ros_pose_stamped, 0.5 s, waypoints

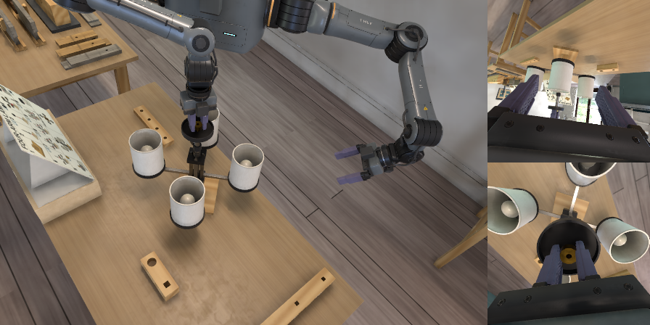R 338 30 386, 0 0 -100, -53 85 0, 25. L 312 499 310, 7 -78 -62, 100 9 0, 94. Base. Camera 1064 212 1145, -63 -2 -77, -18 98 12
right_pose: {position: {x: 0.3375, y: 0.0302, z: 0.3858}, orientation: {x: -0.275, y: 0.962, z: 0.001, w: 0.001}}
right_gripper: {position: 0.0254}
left_pose: {position: {x: 0.3122, y: 0.4989, z: 0.3097}, orientation: {x: 0.608, y: 0.664, z: -0.294, w: 0.321}}
left_gripper: {position: 0.0938}
base: {forward: 0.0000, left: 0.0000, turn_left: 0.000}

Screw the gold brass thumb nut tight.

right_pose: {position: {x: 0.3381, y: 0.0294, z: 0.3858}, orientation: {x: -0.267, y: 0.964, z: 0.001, w: 0.001}}
right_gripper: {position: 0.0424}
left_pose: {position: {x: 0.3123, y: 0.4988, z: 0.3097}, orientation: {x: 0.608, y: 0.664, z: -0.294, w: 0.321}}
left_gripper: {position: 0.0940}
